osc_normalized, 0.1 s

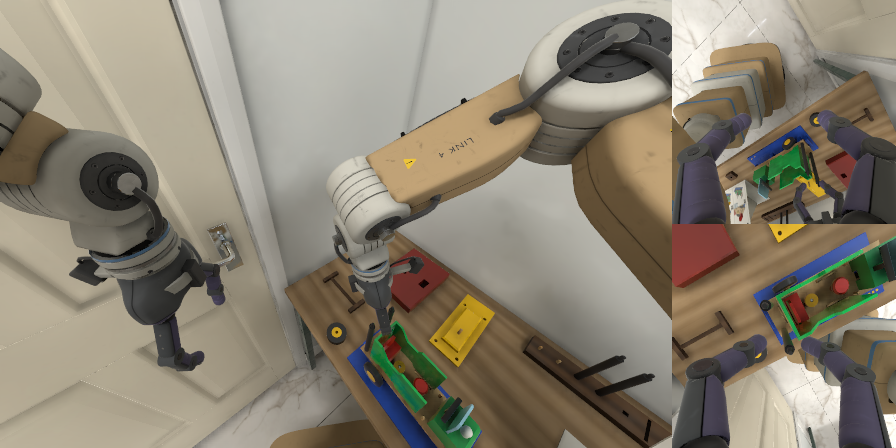R 314 -127 974, -5 -22 -97, -100 0 5, 33, tips 0 -25 146, 0 25 147. L 269 153 1096, 0 -1 -100, 100 -8 1, 65, tips 0 42 146, 0 -40 147. Base. Head -7 41. Camera 103 -9 1412, 75 -9 -66, -12 -99 0

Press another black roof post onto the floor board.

[0.049, -0.144, 0.037, -0.002, -0.014, 0.028, 0.47, 0.000, 0.000, 0.000, 0.000, 0.000, 0.000, 0.001, -0.002, 0.000, 0.000, 0.000, 0.000, -0.04, 0.000, 0.000, 0.000, 0.000, 0.000, 0.000, 0.000, 0.000, 0.000, 0.000, 0.000]
